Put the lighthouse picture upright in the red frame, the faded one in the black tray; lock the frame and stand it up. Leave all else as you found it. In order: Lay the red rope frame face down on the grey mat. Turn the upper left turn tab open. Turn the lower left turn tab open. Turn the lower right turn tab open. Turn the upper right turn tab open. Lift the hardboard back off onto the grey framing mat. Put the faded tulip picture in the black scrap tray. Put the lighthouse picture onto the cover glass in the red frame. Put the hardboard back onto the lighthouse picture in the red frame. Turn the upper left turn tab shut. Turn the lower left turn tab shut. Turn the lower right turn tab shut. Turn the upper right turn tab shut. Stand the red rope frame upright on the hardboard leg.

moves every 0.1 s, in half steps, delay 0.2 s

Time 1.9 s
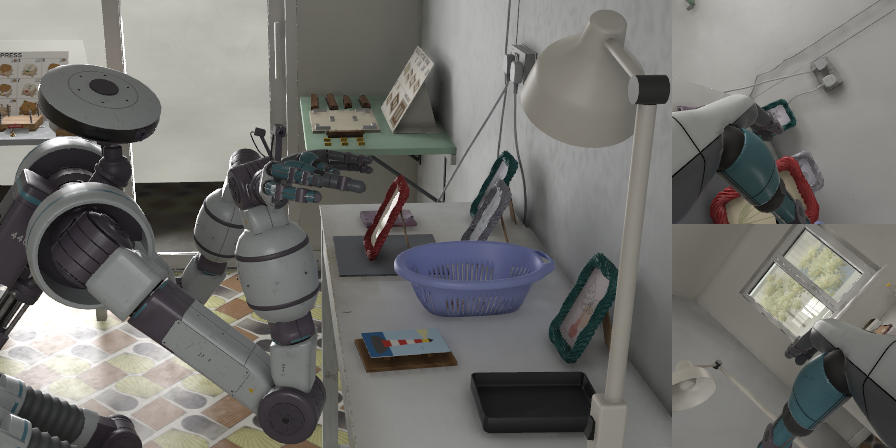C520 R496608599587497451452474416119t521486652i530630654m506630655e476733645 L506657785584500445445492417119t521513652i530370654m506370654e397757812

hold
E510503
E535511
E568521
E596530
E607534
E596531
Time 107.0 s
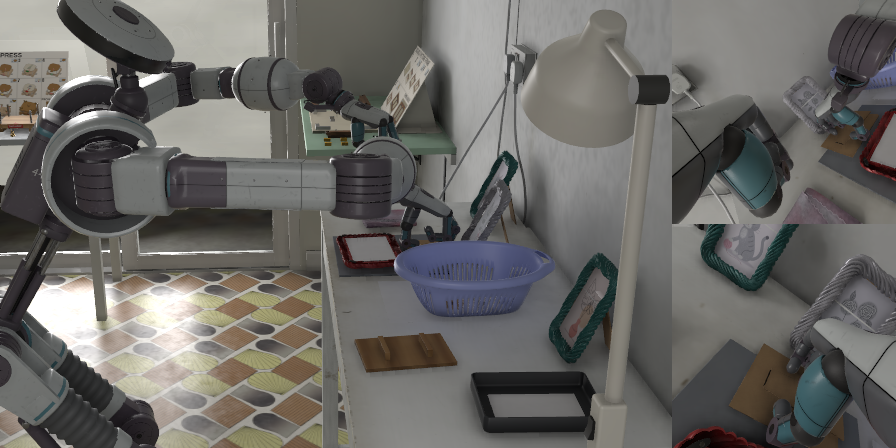C520 R554702775500600500600500507026t524526633i525590635m509554593e508628660 L528663822530594485416533542000t530445600i526440654m508446593e389628894

Ri500500501
Rt500501501i500499501
Rt500505501i500495501
Rt500508500i501492501
Rt500511500i501490501
Ri501489500
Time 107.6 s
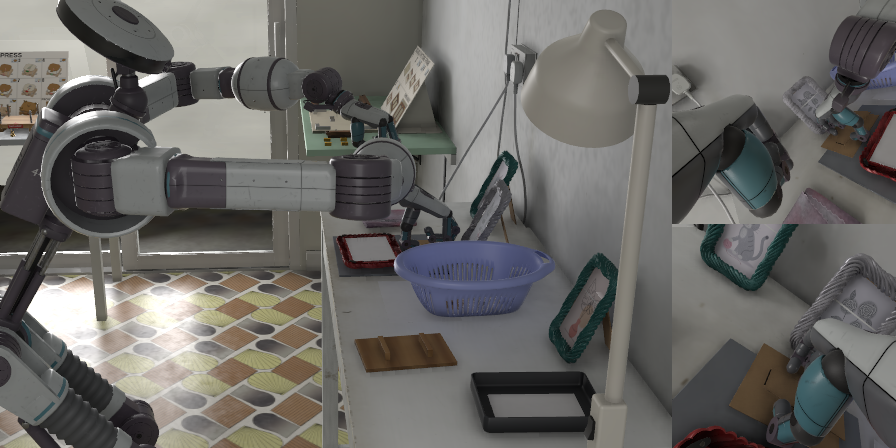C520 R554702775501600500600499507022t524529634i525588635m509554593e508628660 L528663822530594485416533542000t530445600i526440654m508446593e389628894

Rt500498499i500498499
Rt501504496i502492496m500500497
Rt501511494i502486493m500499496
Rt501514495i502485494m500500496 L500500500
Rt501516494i503483494m500500496
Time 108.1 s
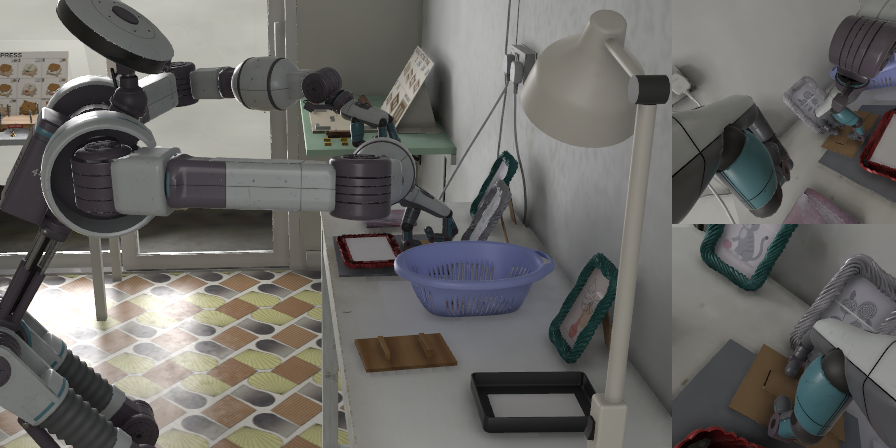C520 R554702775501600500600499507018t524531633i526584635m509554591e508628660 L528663822530594485416533542000t530445600i526440654m508446593e389628894

Rm500500496
Ri503483493m500500496
Rt501517494m500500496
R498504500
R498496498m500500496
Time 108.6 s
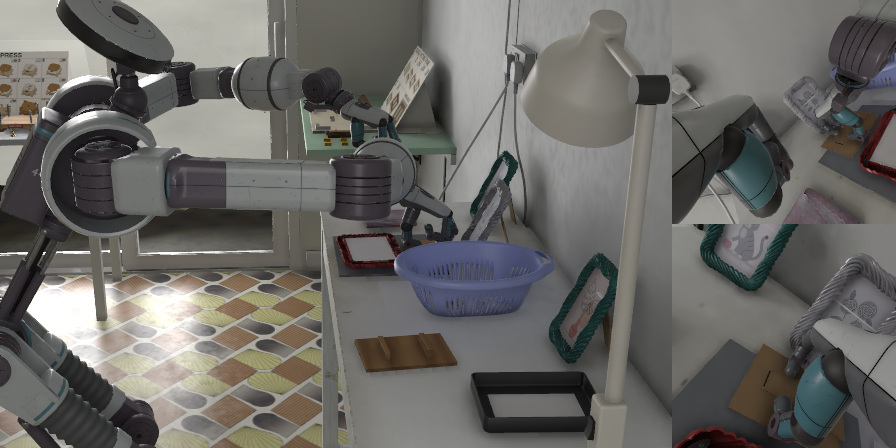C520 R554702775500600500600500507017t524531634i526584635m509554585e508628660 L528663822530594485416533542000t530445600i526440654m508446593e389628894

R500482498500500500500
R501462494e498476490
R502442488t501517493m500501498e498468484
R502428475e494458475
R505420465
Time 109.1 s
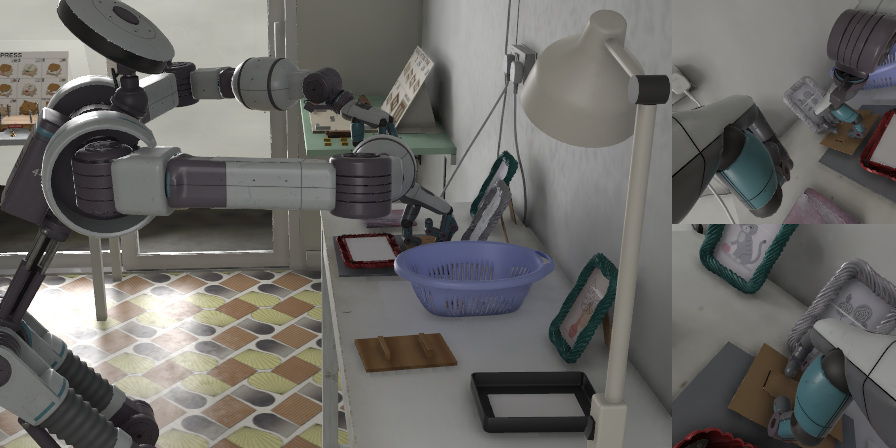C520 R554697774500600500600500507017t524531634i526583635m509554580e508624658 L528663822530594485416533542000t530445600i526440654m508446593e389628894

R507414450
R503422443
R496412458e485454458
R479412481e488448477
R451434497
